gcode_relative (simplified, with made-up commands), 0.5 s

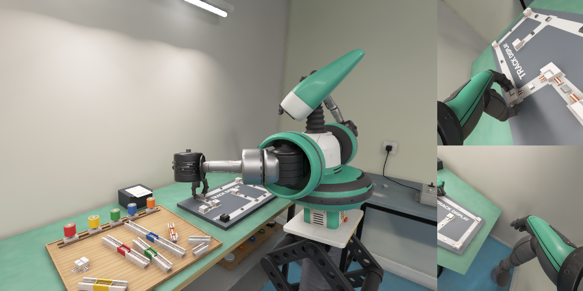R 327 -400 1267, 0 0 -100, 100 0 0, 96, tips 15 -12 123, 21 106 124, 4 106 125, -13 107 122, -28 104 102. L 557 60 857, 3 -3 -100, -1 100 -3, 40, tips 14 -19 124, 23 -72 124, 6 -76 125, -10 -41 59, -22 -41 53. Base. Camera -231 833 1351, 64 -74 -21, -75 -66 3

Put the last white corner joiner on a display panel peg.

T2 G91 G1 X0.6 Y0.4 Z4.4 A0.0 B0.0 C0.0 S47.2
T2 M100 (thumb) 0.9 -0.7 1.0
T2 M100 (index) 0.0 -3.2 0.4
T2 M100 (middle) 0.0 3.4 0.8
T2 M100 (ring) 0.1 0.0 3.2
T2 M100 (little) -0.3 0.1 2.2
